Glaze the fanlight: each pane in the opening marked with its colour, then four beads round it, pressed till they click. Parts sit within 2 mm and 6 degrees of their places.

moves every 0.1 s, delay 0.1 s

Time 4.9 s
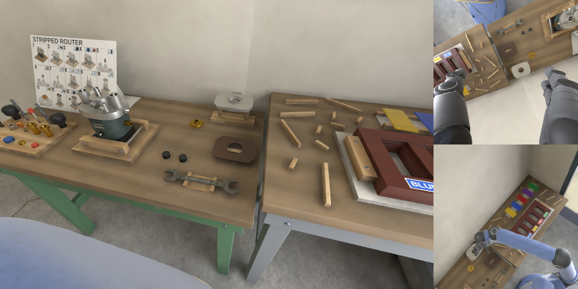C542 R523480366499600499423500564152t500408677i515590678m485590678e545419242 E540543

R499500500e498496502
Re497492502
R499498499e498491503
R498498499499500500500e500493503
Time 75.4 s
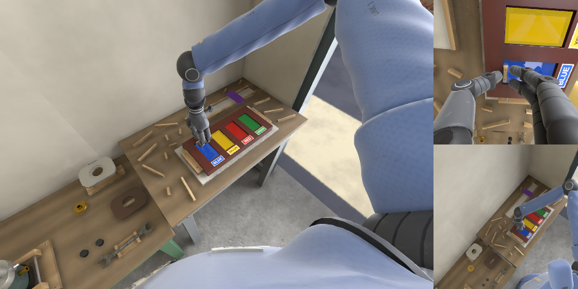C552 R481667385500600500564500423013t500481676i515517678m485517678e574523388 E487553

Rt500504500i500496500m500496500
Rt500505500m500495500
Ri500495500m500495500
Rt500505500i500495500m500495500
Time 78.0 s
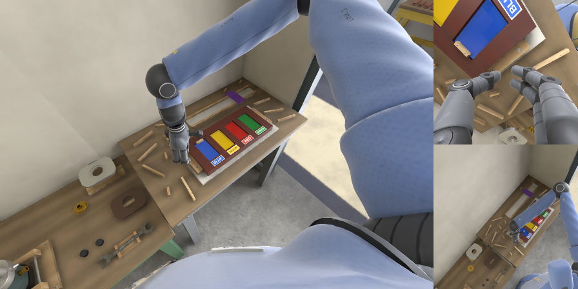C552 R467661358501600505486506401019t500479676i515520678m485520678e556529389 E487553

R482500468502537499500e464510499
R482499468502538498500e461510498
R481500466501538498500e460511496
R480500465501538498500e458505493
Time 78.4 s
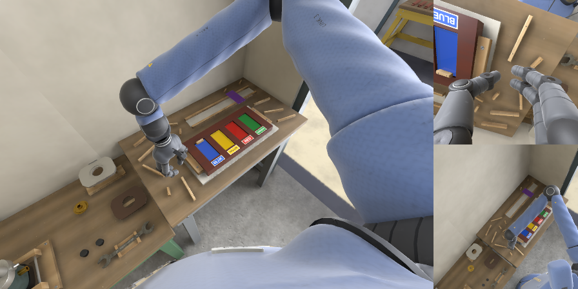C552 R460661345506600507436509424019t500479676i515520678m485520678e539532389 E487553

R481502466501535498500e457497490
R483506469501525499500e459486488
R487509475501515499500e464481488
R493511484500508500500e477486491
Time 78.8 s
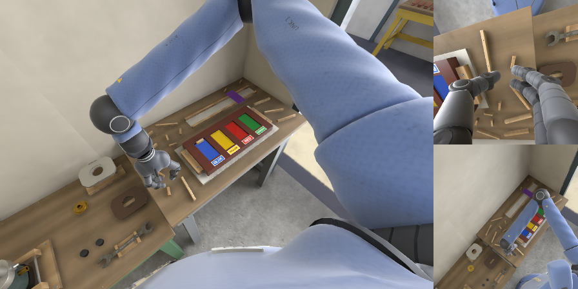C552 R453663331511599505408512463019t500479676i515520678m485520678e520530384 E487553

R497509494e490493495
R500504498
hold
R500499499
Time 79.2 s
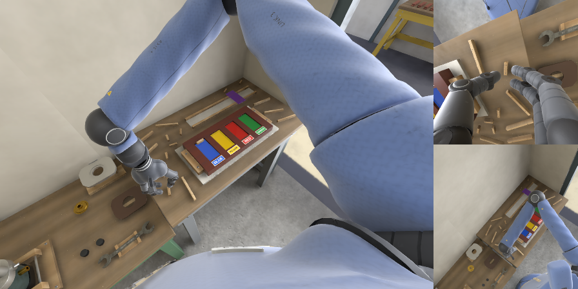C552 R451667327512599504406512470019t500479676i515521678m485520678e513526382 E487553

hold
R499501499
R501506500
R502513501500499500500
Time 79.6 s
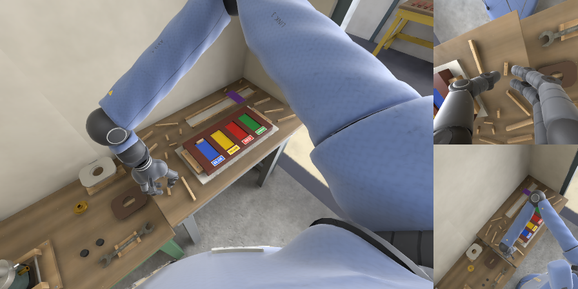C552 R451667327511599504406512470019t500479676i515521678m485520678e513527382 E487553

R503519501
R502521501
R501518500
R500514499e496510499
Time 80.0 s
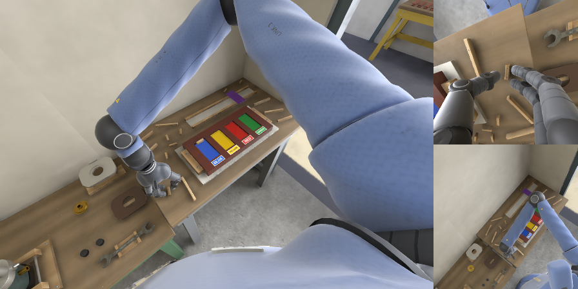C552 R452676328511599504406512469019t500479676i515521678m485520678e513534383 E487553

R500509499
R499505499500499500500
Ri500501501
Rm500502501
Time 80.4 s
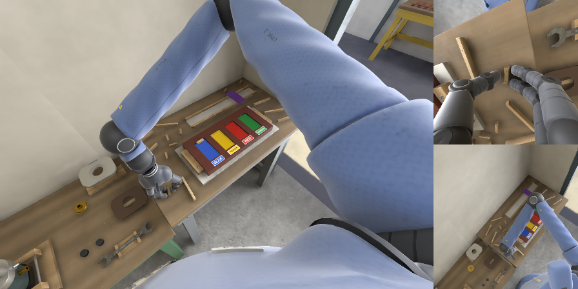C552 R452679328511599504406512468018t500479676i515520677m485519677e512535383 E487553

hold
Ri500502502m500503502
Rt500504500i500498501m500498501
Ri500497501m500497501
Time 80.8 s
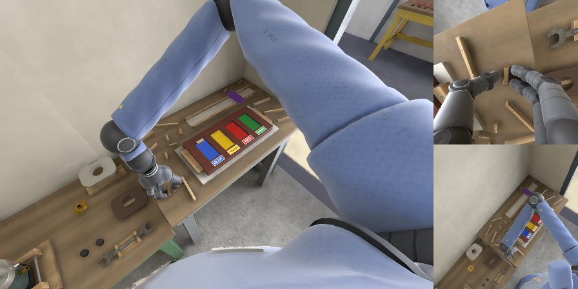C552 R452679328511599503406512468018t500479676i515519677m485519677e512535383 E487553

Ri500496501m500497501
Rt500504500i500496500m500496500
Rt500504500i500496500m500496500
Rt500504500i500496500m500496500
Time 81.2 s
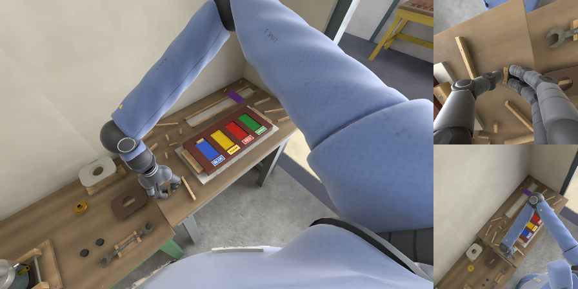C552 R452679328511599504406511468010t500483676i515516678m485515678e512535383 E487553

Rt500499500i500500501m500501500
Rt500503499i500499500m500499500
Rt500506497i500497498m500496498
Rt500510496i500494498m500494498
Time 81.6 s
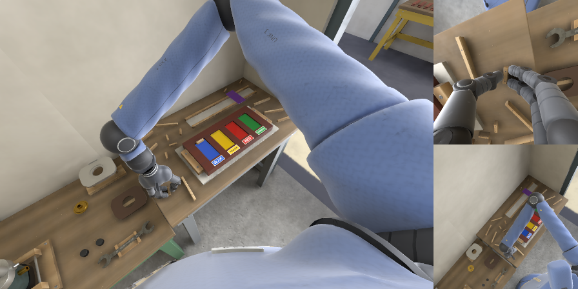C552 R452679328511599504406512468008t500484677i515514678m485514678e512535383 E487553

R500499499
R500493499
R499485499i500494498m500494498
R498473498500501500500m500493498
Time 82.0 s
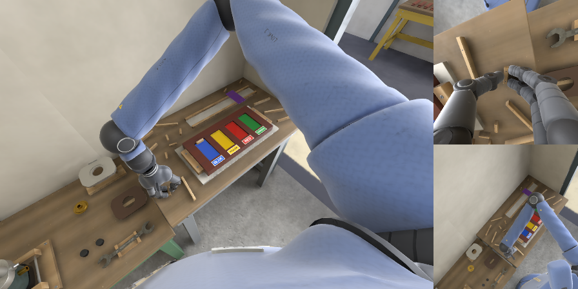C552 R452678328511599504406512468006t500486676i515514678m485514677e512534383 E487553

R500465500500503499500
R507466506500507499500e518475502
R518473514500514500500e533480506
R531482524500524500500e553490512
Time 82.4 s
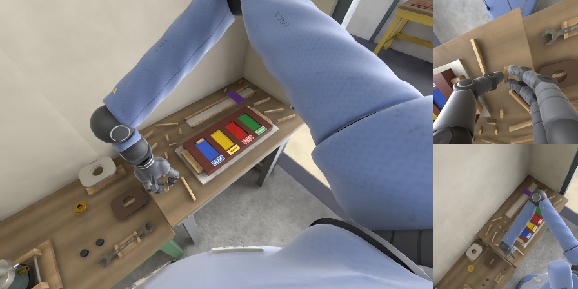C552 R453665329512599503405512473006t500486676i515514678m485513678e517525383 E487553

R542489532500532500500e566499513
R547494536500537500500e575502512
R548498536500538500500e576505508
R548499535500538500500e578507504
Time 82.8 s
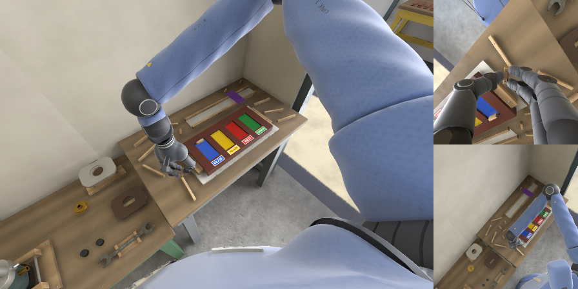C552 R472660344511599497404512524006t500486676i515514678m485513678e552523388 E487553

R546499534500537500500e575507499
R543499532500532499500e568506496
R537500528500525499500e556505494
R528503521501516499500e541505495
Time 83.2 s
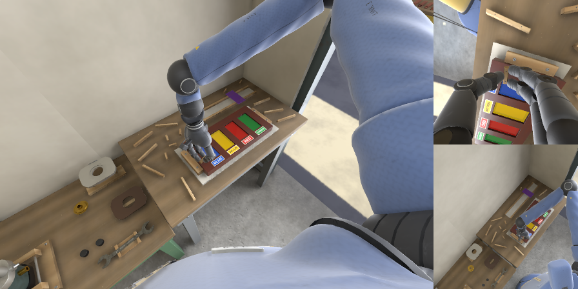C552 R489660358508599492425512565006t500486676i515514678m485513678e575525388 E487553

R519506514501508499500e524506496
R509508506
R502507502
hold
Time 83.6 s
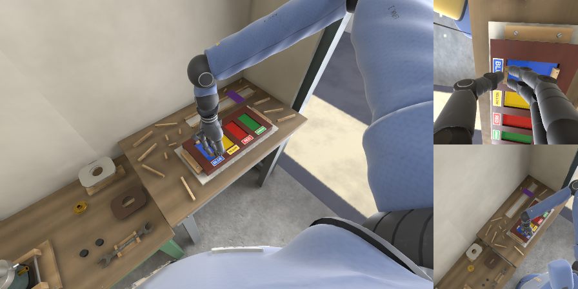C552 R499662365508599491436512576006t500486676i515514678m485513678e586526386 E487553

R499500499
hold
hold
R499501500499500501500
R498503501499500502500
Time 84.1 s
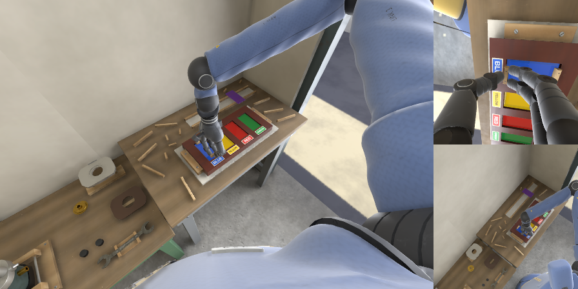C552 R499664365508599491436512576006t500486676i515514678m485513678e586527386 E487553

R498504500499500502500
R498504499
R498504499
R499504498
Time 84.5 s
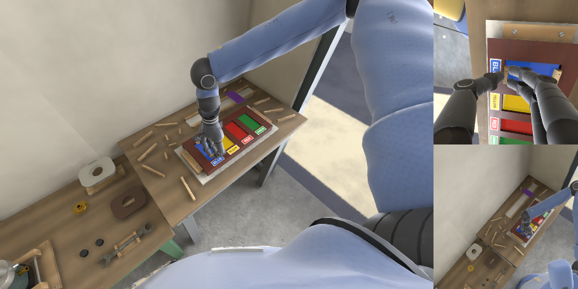C552 R498666366506599489436512576006t500486676i515514678m485513678e588530386 E487553

R499504498
R499503499
hold
hold
